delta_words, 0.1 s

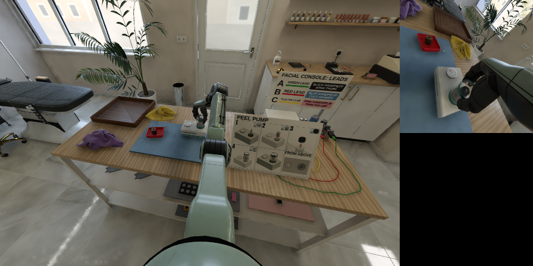R 4 551 761, -1 100 0, -63 -1 78, 49, tips 19 22 149, 31 90 150, 8 90 150, -13 49 77. Camera 691, 0 66 75, 100 0 0

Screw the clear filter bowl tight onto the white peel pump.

R away 1 cw 11 close 16t502518497i499490498m500490498r500500497
